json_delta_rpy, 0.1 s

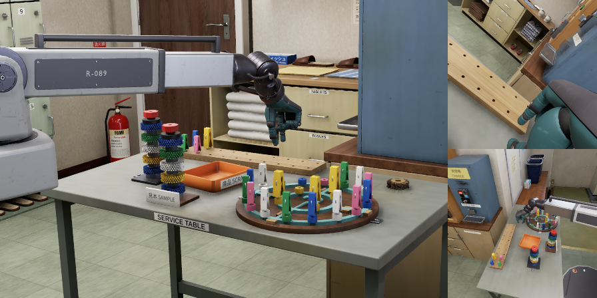R 790 -30 112, 1 1 -100, 96 29 1, 8, tips 15 28 122, 15 67 123, 7 36 86, -8 32 77, -18 32 68. Base. Camera -477 -1365 542, 61 75 -24, 77 -63 -3

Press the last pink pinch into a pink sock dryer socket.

{"arm": {"position": {"x": -1.4, "y": 23.6, "z": 0.0}, "grip": 0.08}}
